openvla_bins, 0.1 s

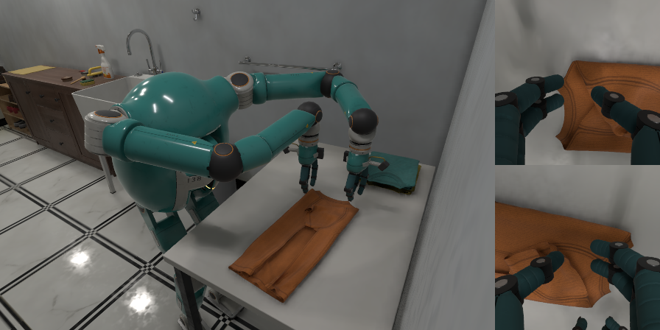R 191 63 967, 7 88 47, 41 -46 79, 27, tips 0 -23 145, 12 21 146, -12 22 146. L 328 85 937, 6 87 49, -63 42 -66, 28, tips 0 23 145, 12 -22 146, -12 -22 146. Base. Camera 1408, -6 -86 -50

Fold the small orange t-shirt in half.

134 124 136 128 135 131 56 128 128 128 128 128 128 128 128 128 128 128 128 128 128 128 57 128 128 128 128 128 128 128 128 128 128 128 128
